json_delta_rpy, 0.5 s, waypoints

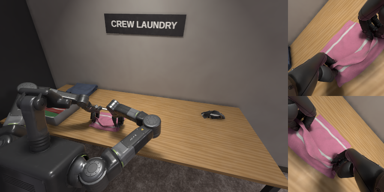R 521 -73 28, -26 -4 -96, 95 16 -26, 0, tips 18 50 120, 27 58 127, 4 50 123, -12 49 122, -27 51 110. L 522 113 27, -27 4 -96, -95 13 27, 0, tips 12 -50 120, 22 -52 125, 3 -57 126, -13 -49 122, -27 -51 109. Base. Camera -155 -466 733, 84 22 -50, 27 -96 2

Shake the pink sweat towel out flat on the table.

{"right": {"position": {"x": 8.3, "y": 0.1, "z": -2.1}, "rotation": {"roll": 1.2, "pitch": -6.6, "yaw": -0.1}, "grip": 0.18, "thumb": {"thumb_x": -3.8, "thumb_y": -22.0, "thumb_z": 4.7}, "index": {"index_x": -6.9, "index_y": 2.7, "index_z": -2.2}, "middle": {"middle_x": 0.0, "middle_y": 13.1, "middle_z": 2.5}, "ring": {"ring_x": 0.0, "ring_y": 12.6, "ring_z": -0.5}, "little": {"little_x": -0.2, "little_y": 12.1, "little_z": 0.0}}, "left": {"position": {"x": 8.6, "y": 0.8, "z": -1.9}, "rotation": {"roll": -1.0, "pitch": -7.0, "yaw": 0.1}, "grip": 0.17, "thumb": {"thumb_x": 4.6, "thumb_y": 20.6, "thumb_z": 4.6}, "index": {"index_x": -1.6, "index_y": -9.7, "index_z": -0.2}, "middle": {"middle_x": 1.0, "middle_y": -5.2, "middle_z": -1.0}, "ring": {"ring_x": 0.4, "ring_y": -12.6, "ring_z": -0.5}, "little": {"little_x": -0.1, "little_y": -12.8, "little_z": 0.0}}, "base": {"forward": 0.0, "left": -0.1, "turn_left": 0.0}}
